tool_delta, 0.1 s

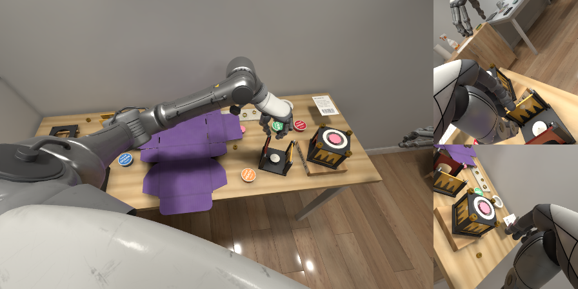R 555 466 262, 16 97 20, -53 -9 84, 104, tips 9 -10 133, 25 112 135, 7 113 135, -11 113 131. L 186 528 400, 13 99 2, -94 12 32, 15, tips 16 -35 135, 26 -66 135, 7 -66 135, -11 -43 71. Base. Head 24 56. Camera 1511, 0 83 56, 100 0 0

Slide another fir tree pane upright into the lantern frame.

R500500500i500500500r500500500 L495531491499496483500t500500500i500500500m500500500r500500500 B500500500 E499500
